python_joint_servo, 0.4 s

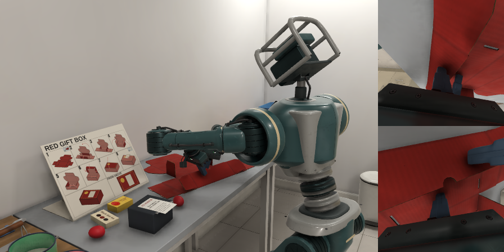R joints 71 22 -83 78 79 -65 55, 536 -16 796, 12 35 -93, -1 93 36, 0. L joints 84 36 -99 96 101 -53 -36, 464 50 827, 0 -48 -87, 100 0 0, 0. Torso joints 332. Base. Camera -602 1022 1390, 75 -62 -23, -64 -76 -2
right.servo_j([1.234, 0.378, -1.443, 1.359, 1.377, -1.140, 0.961])
right.gripper.move(0.000)
left.servo_j([1.458, 0.636, -1.734, 1.682, 1.754, -0.925, -0.634])
left.gripper.move(0.000)
torso.move(0.332)
base.move(0.000, 0.000, 0.000)

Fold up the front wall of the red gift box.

right.servo_j([1.215, 0.362, -1.458, 1.335, 1.371, -1.133, 0.954])
left.servo_j([1.463, 0.642, -1.736, 1.694, 1.744, -0.933, -0.613])
torso.move(0.330)
